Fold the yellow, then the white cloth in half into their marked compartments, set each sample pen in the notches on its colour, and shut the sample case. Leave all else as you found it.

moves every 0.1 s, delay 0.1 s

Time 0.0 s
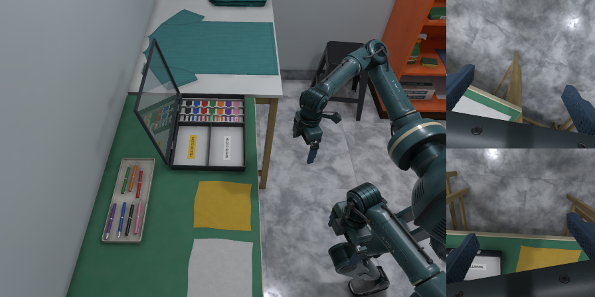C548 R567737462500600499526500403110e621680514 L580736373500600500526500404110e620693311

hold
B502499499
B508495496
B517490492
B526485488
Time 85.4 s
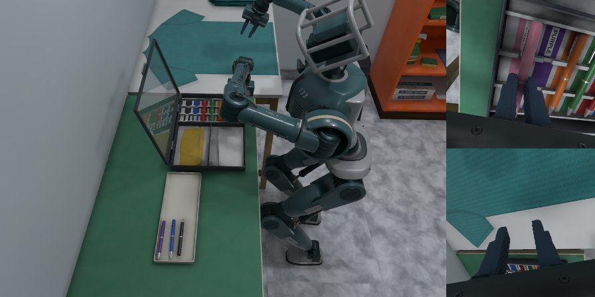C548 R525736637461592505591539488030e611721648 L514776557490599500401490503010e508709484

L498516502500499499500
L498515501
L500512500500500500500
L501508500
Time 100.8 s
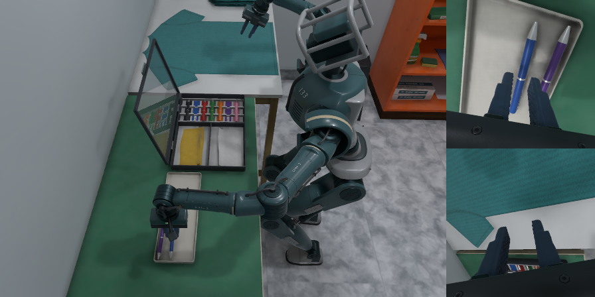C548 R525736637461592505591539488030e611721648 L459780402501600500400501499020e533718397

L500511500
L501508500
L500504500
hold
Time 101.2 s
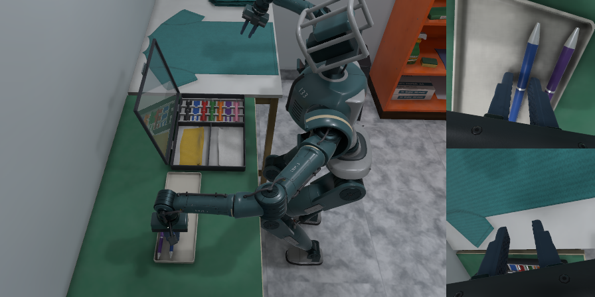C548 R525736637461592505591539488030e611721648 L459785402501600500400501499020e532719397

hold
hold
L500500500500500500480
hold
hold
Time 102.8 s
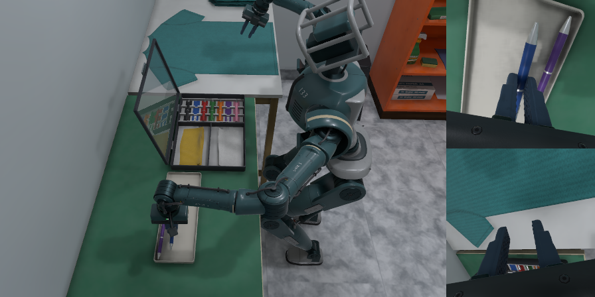C548 R525736637461592505591539488030e611721648 L459775406499600500400499499010e534716396

L506496566501501507500e498494502
L506498569501501507500e493495506
L506499571501501507500e487495511
L506499570501501506500
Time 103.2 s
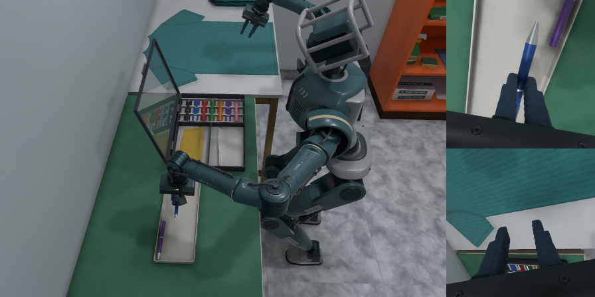C548 R525736637461592505591539488030e611721648 L461772432489599500401489500010e533713397

L507499570501501505500
L506500570500501505500
L505501569500501503500e472494532
L505501569501501502500e470493540
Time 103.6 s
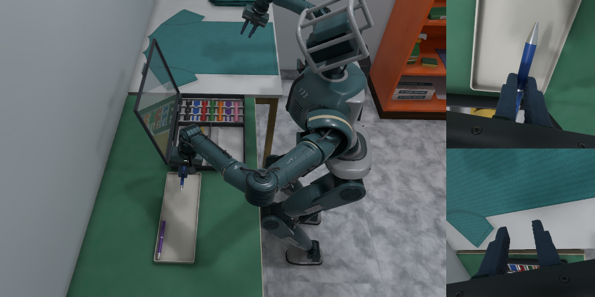C548 R525736637461592505591539488030e611721648 L463772461480598500402480502010e524712406

L505502569e471493545
L505503568
L505503570500500500500
L504503569
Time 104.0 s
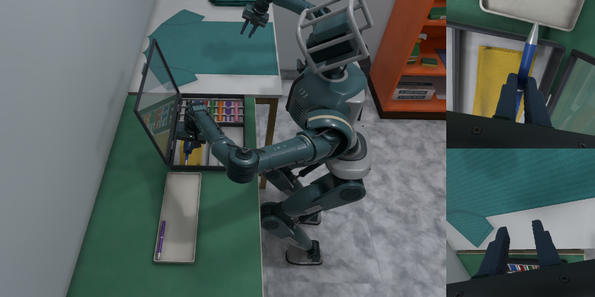C548 R525736637461592505591539488030e611721648 L465772491478598501402478502010e511709424

L504503569e483501561
L504502568e489500561
L505503569e494503563
L505503569e499507566
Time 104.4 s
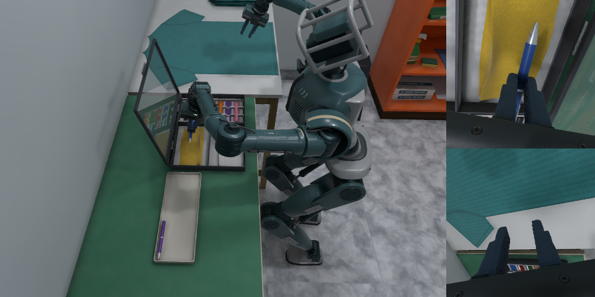C548 R525736637461592505591539488030e611721648 L467774524479598501402479502010e504710457

L504503569e505508569
L504502566e512507566
L503502552
L501501534
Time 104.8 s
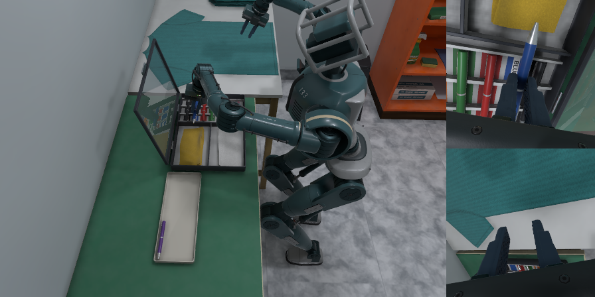C548 R525736637461592505591539488030e611721648 L469775552479598500402479502010e508714484

L500500516
hold
L499500500
hold
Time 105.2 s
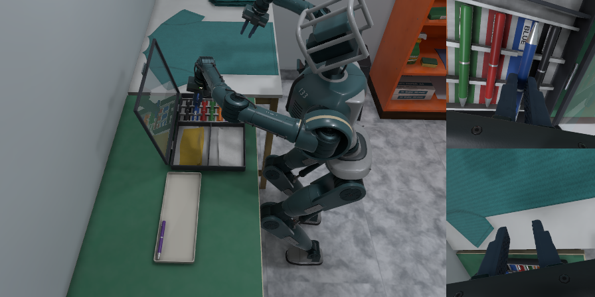C548 R525736637461592505591539488030e610721648 L470775558478598501402478502010e509714488

hold
L499505500
L498509500
L498514500
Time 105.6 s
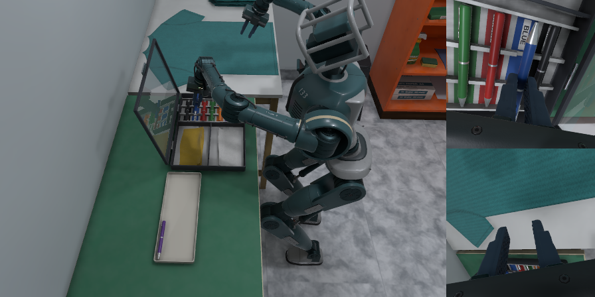C548 R525736637461592505591539488030e611721648 L469776558478598501402478502010e509715488

L498515501
L499514501
L500511500
L500507500
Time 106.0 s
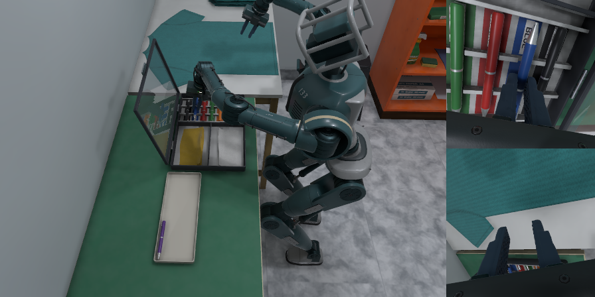C548 R525736637461592505591539488030e611721648 L469782558478598501402478502010e509719489

L500505500
hold
hold
L500500500
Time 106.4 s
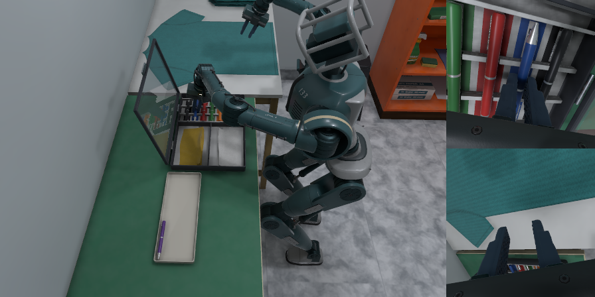C548 R525736637461592505591539488030e611721648 L469784558478598501402478502010e509720489

hold
L500500500499501500510
hold
L500500500500500500500
hold
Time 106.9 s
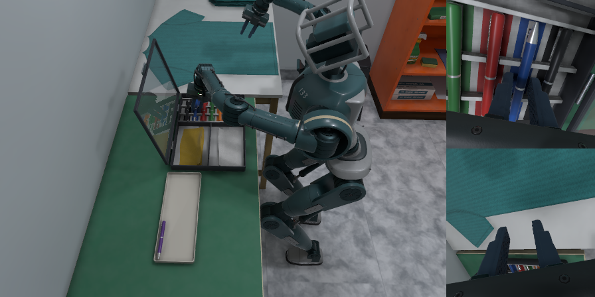C548 R525736637461592505591539488030e611721648 L469784558478598500402478503020e510720490

hold
hold
L500489500
L500478497
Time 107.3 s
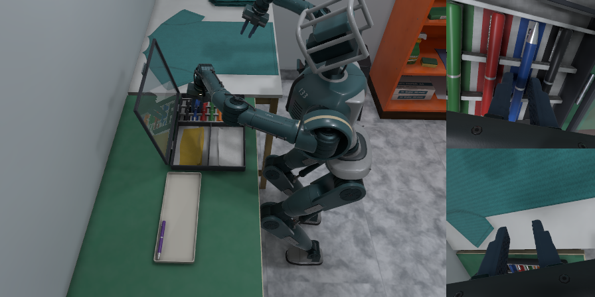C548 R525736637461592505591539488030e611721648 L469784558478598501402478503020e510720490

L499474484e494480480
L498477468
L496485450500499500500
L496493437
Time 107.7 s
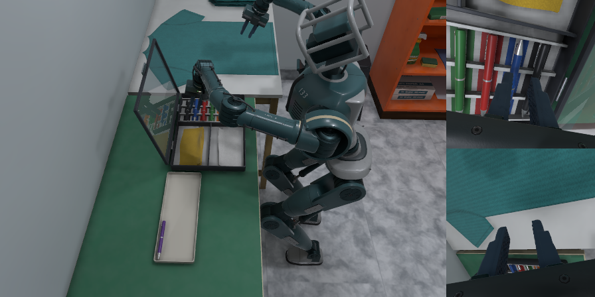C548 R525736637461592505591539488030e611721648 L468773546478597501403478503020e505712476

L496498431e493492430
L496498430e499494432
L496498430e505495435
L496499429e511498435
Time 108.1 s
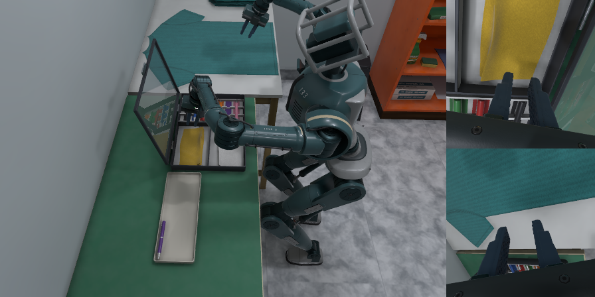C548 R525736637461592505591539488030e611721648 L466772521477597501403477502020e504710454

L496499430e516500438
L495499429e520500442
L495499431e524502445
L495499430500500499500e527503449
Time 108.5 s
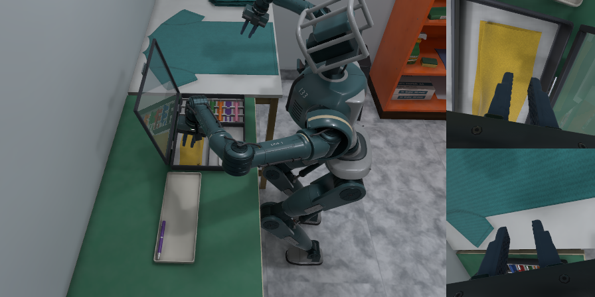C548 R525736637461592505591539488030e611721648 L465772491478597501403478502020e510709428

L495499431e529505454
L493499431500500498500e529506460
L491500433499500497500e526505469
L489501432499500496500e523506475
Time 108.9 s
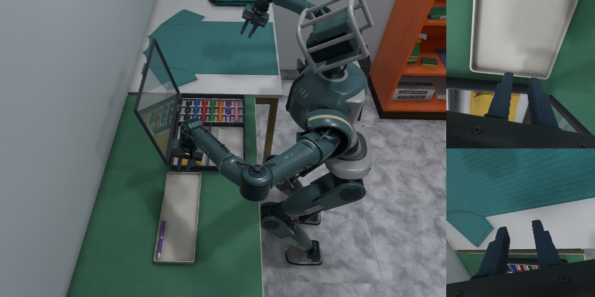C548 R525736637461592505591539488030e611721648 L462771462480598502402480502020e522711408

L487501432499500495500e518505482
L486502433499500494500e513503488
L485502433499500494500e506503494
L485502432499501493500e501503499
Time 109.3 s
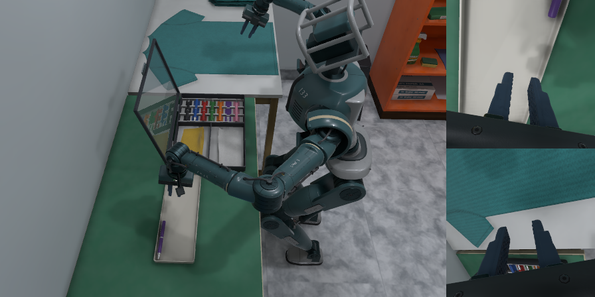C548 R525736637461592505591539488030e611721648 L457772434488599501401488503020e530713400

L485502433499501493500e493504505
L485502436499500494500e487503510
L489502452499500496500e486502511
L492501468499500497500e490501511
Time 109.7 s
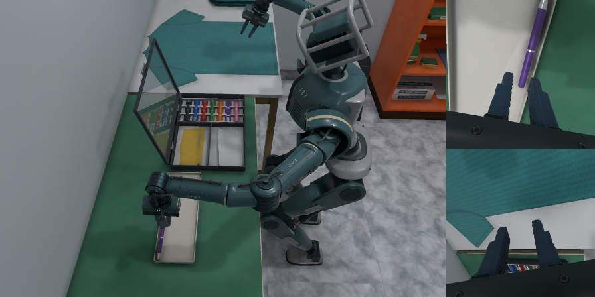C548 R525736637461592505591539488030e611721648 L451773407498600501400498503020e528715401

L496501484
hold
hold
hold
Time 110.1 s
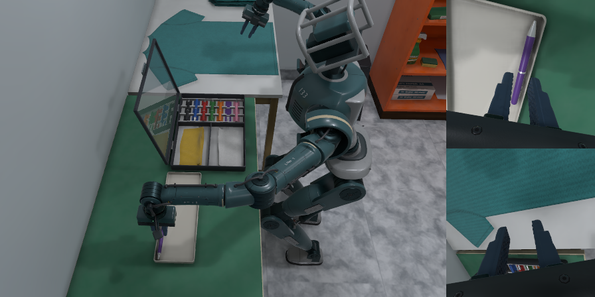C548 R525736637461592505591539488030e611721648 L450773401500600500400500503020e525715404

L497502500500500503500
L495505500500500506500
L492510500500500510500
L490513500500500513500
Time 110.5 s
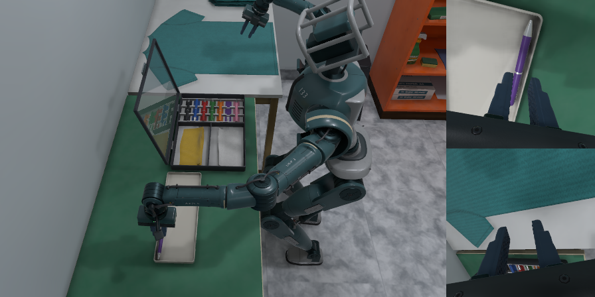C548 R525736637461592505591539488030e611721648 L448775401492600500400492503020e527716401

L491514500501500511500
L494513500501500507500
L497509500500500504500
L499506500
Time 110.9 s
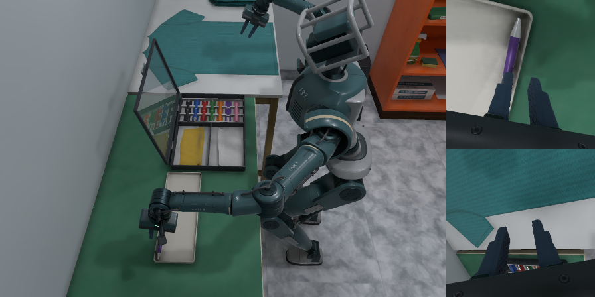C548 R525736637461592505591539488030e611721648 L445780401481598501402481503020e530718399

L500503500
L500502500
hold
hold
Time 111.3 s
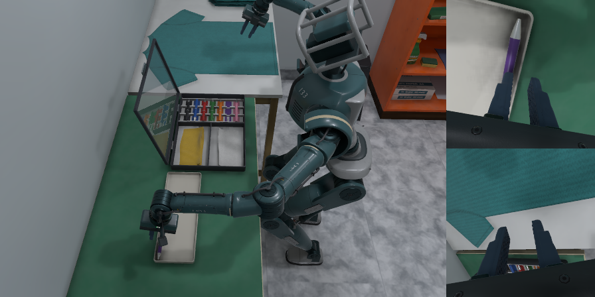C548 R525736637461592505591539488030e611721648 L445781400480598500402480503020e531719398

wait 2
L500501500
L500502500
L500502500
L502502500
L505502500
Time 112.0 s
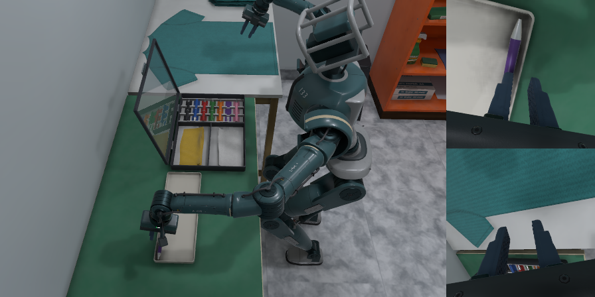C548 R525736637461592505591539488030e611721648 L445782400480598500402480503020e531719398

L507502500
L507502500
L506502499
L506502499
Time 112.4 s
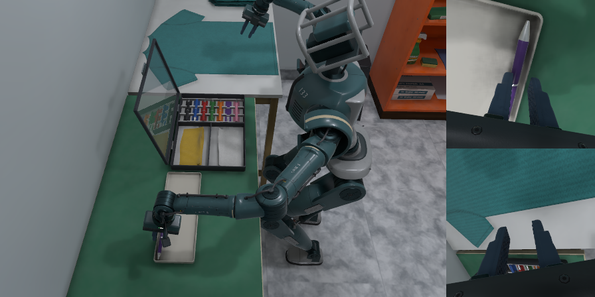C548 R525736637461592505591539488030e611721648 L448783400480598500402480503020e533719396

hold
hold
hold
L501495500500500498500
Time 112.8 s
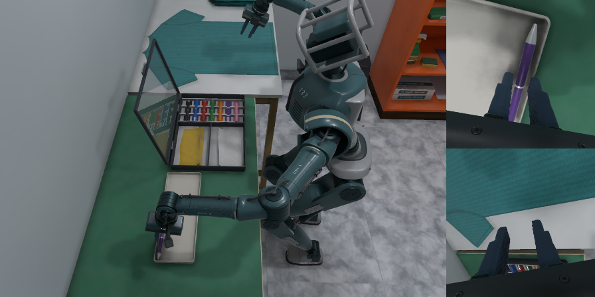C548 R525736637461592505591539488030e611721648 L449783400480598500402480503020e534719395

L502490500500500496500
L503487501500501491500
L505487501500501487500
L505490501500500487500
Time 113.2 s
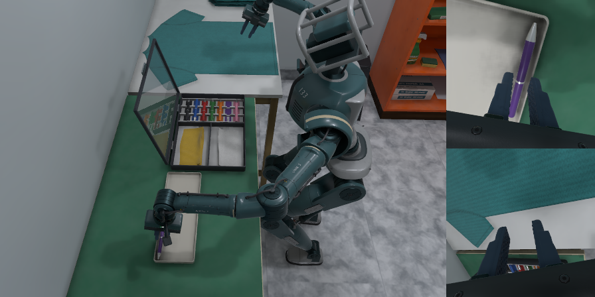C548 R525736637461592505591539488030e611721648 L450780400486599500401486504020e532718397

L504493500500500491500
hold
L501499500500500499500
hold
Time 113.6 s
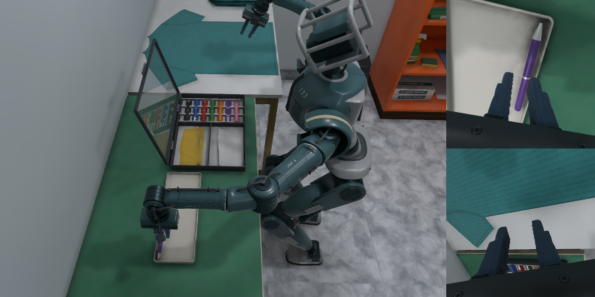C548 R525736637461592505591539488030e611721648 L452777400500600501400500504020e527717402

L500500500
L499500500
L497500500500500502500
L494502500500500505500
L490504500500499510500
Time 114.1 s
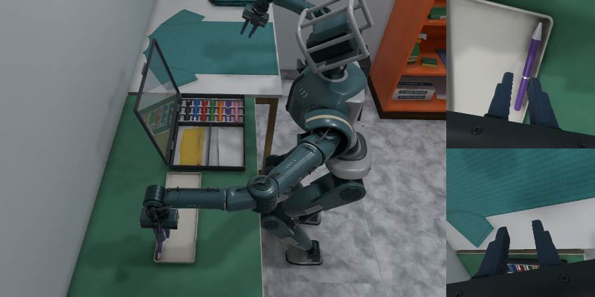C548 R525736637461592505591539488030e611721648 L451777401499600501400499504020e527717402

L486505500500499513500
L488507500500499511500
L492508501500500507500
L496508500500500504500
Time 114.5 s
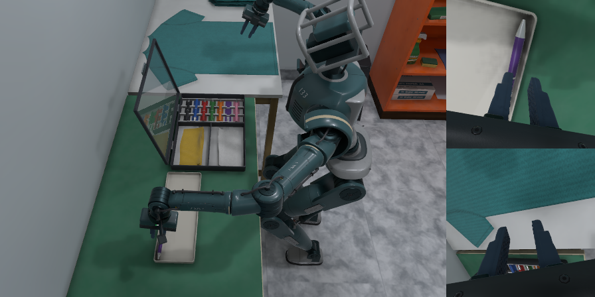C548 R525736637461592505591539488030e611721648 L447779401484599500401484503020e530719399

L498506500
hold
L500501500
hold
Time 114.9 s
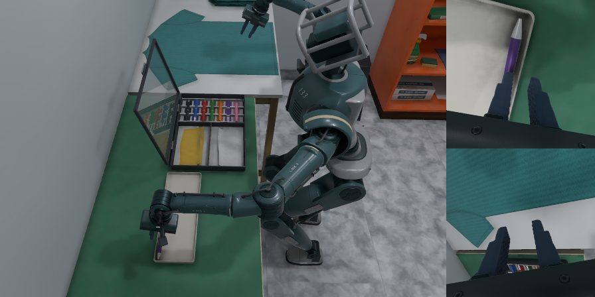C548 R525736637461592505591539488030e611721648 L446781401480598500402480503020e531720398

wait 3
L500501500
hold
L500502500
L500502500
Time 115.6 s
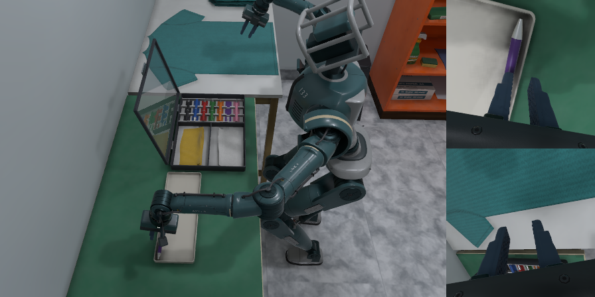C548 R525736637461592505591539488030e611721648 L446782400480598500402480503020e531720398

L502502500
L505502500
L507502499
L507503499
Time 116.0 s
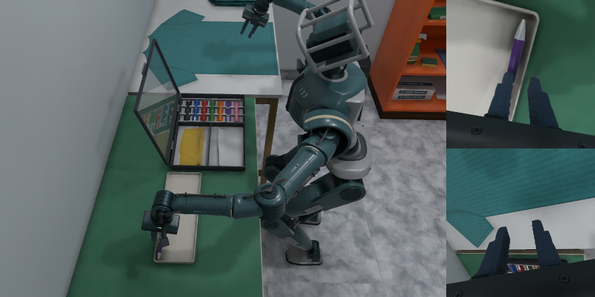C548 R525736637461592505591539488030e611721648 L447783401480598500402480503020e532720397

L506502499
L506502500
hold
hold
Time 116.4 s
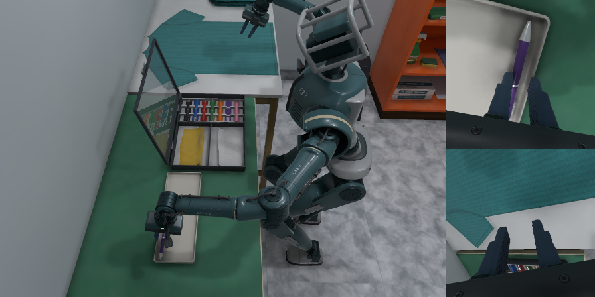C548 R525736637461592505591539488030e611721648 L450783400480598500402480503020e534720395

hold
L501495500500500498500
L502490500500500496500
L503486500500500491500
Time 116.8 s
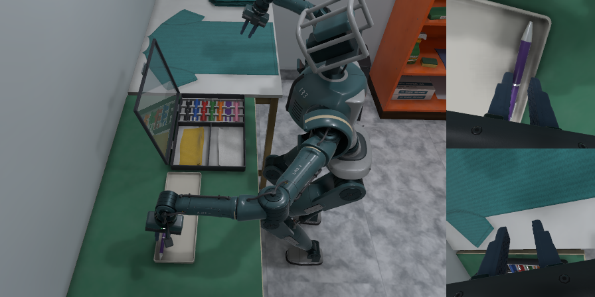C548 R525736637461592505591539488030e611721648 L450782400482598500402482503020e534720395

L505487500500501487500
L504490501500501488500
L503493500500500491500
L502496500
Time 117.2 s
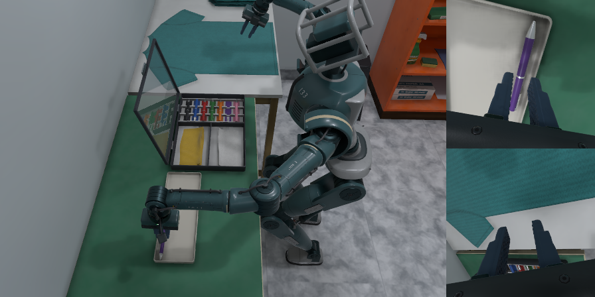C548 R525736637461592505591539488030e611721648 L451777400498600501400498504020e528718400

hold
hold
hold
L502508499499500500500
L503516499
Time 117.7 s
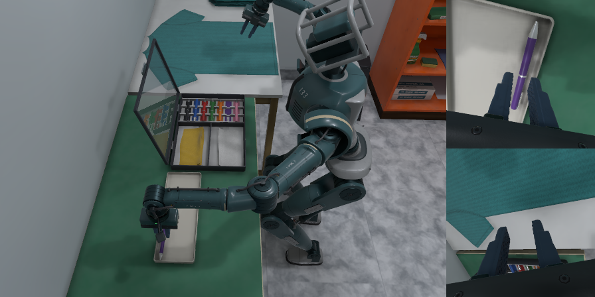C548 R525736637461592505591539488030e611721648 L452776400500600501400500503020e527718402

L502519499
L501517500
L500512500
L500508500
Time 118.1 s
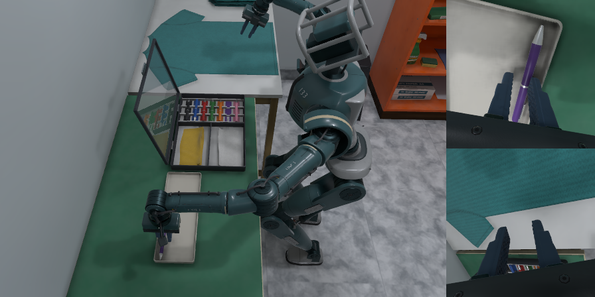C548 R525736637461592505591539488030e611721648 L453783400500600500400500503020e527720401

hold
hold
L501507500
hold
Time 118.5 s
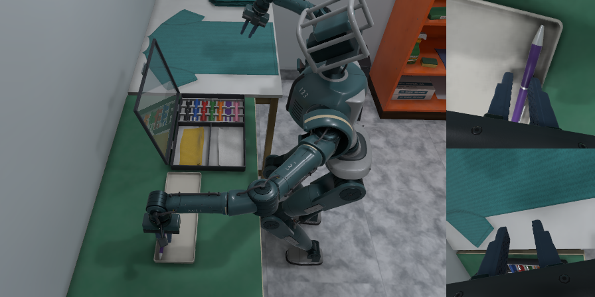C548 R525736637461592505591539488030e611721648 L452784400499600500400499503020e527721401

hold
hold
hold
hold
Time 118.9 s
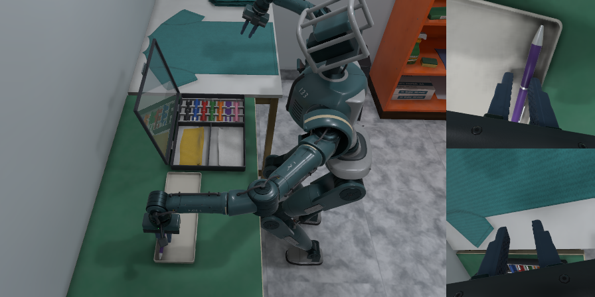C548 R525736637461592505591539488030e611721648 L452784400499600500400499503020e527721401

L502506500
hold
hold
L501503500
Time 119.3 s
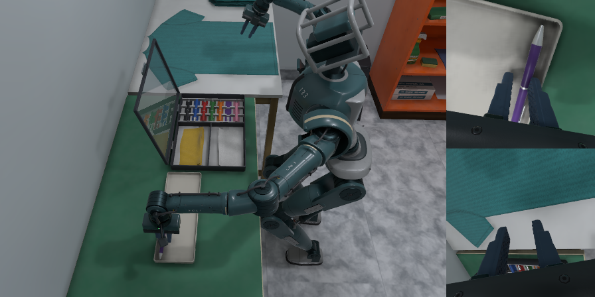C548 R525736637461592505591539488030e611721648 L452784400499600500400499503020e527721401

L502501500
L504501500
L506501500
L507501499
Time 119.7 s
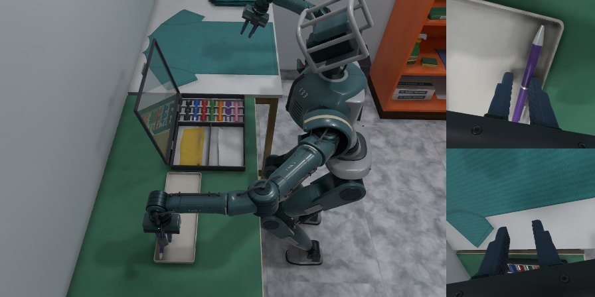C548 R525736637461592505591539488030e611721648 L453783400500600500400500503020e528721401

L507502499
L503502499
L499502500
L497502500
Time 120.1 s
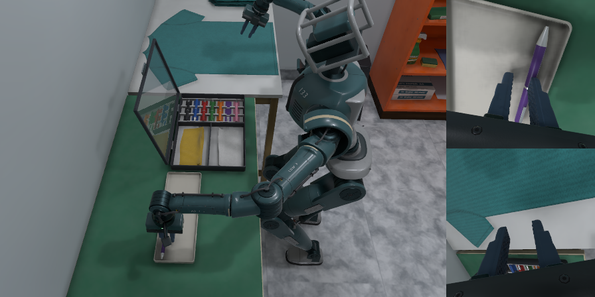C548 R525736637461592505591539488030e611721648 L455783400499600500400499503020e530720399

hold
hold
hold
L502502499
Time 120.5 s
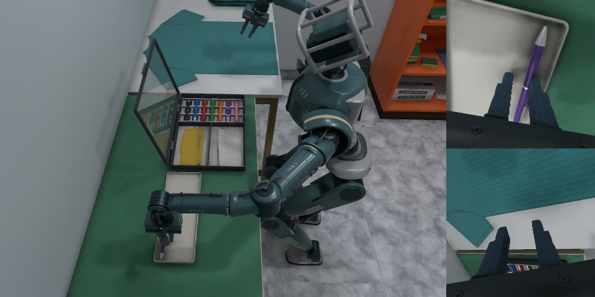C548 R525736637461592505591539488030e611721648 L454783400500600500400500503020e529720400

L503502499
L505502499
L507502499
L508502499
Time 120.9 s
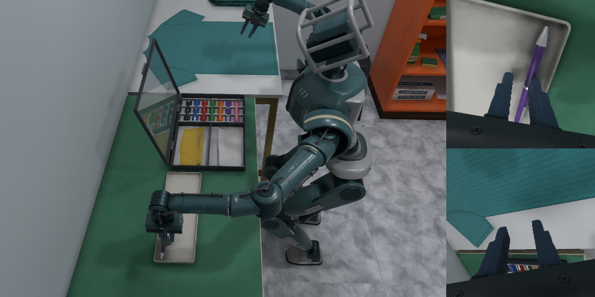C548 R525736637461592505591539488030e611721648 L455783400500600500400500503020e530720399

L506501499
L503497499
L499491500
L493489501500501499500e493494507
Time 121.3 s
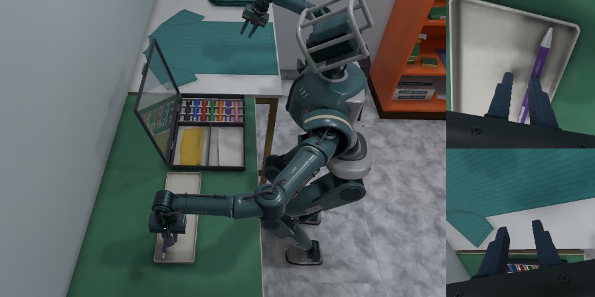C548 R525736637461592505591539488030e611721648 L457783400500600500400500503020e532720397

L489491501e489495510
L491496500e492497508
hold
L500500500
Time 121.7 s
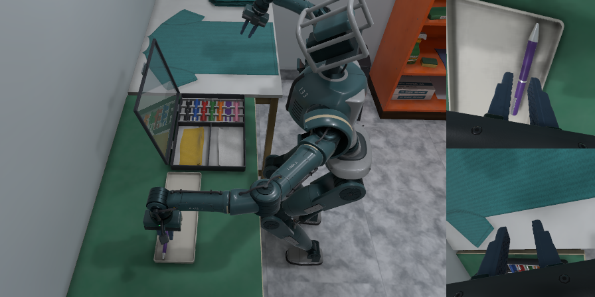C548 R525736637461592505591539488030e611720647 L454779400501600500400501504020e528719400

hold
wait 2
L499508500
L499516500500500501500
L499517501
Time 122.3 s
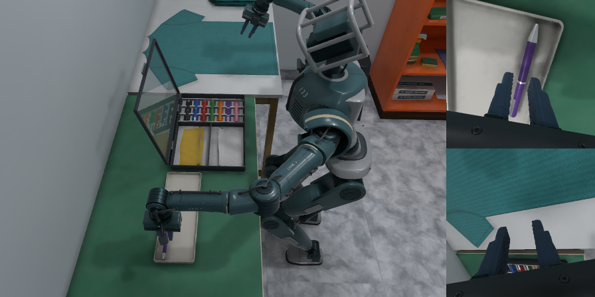C548 R525736637461592505591539488030e611720647 L454781400501600500400501504020e528719401

L500511500
hold
hold
L500500500
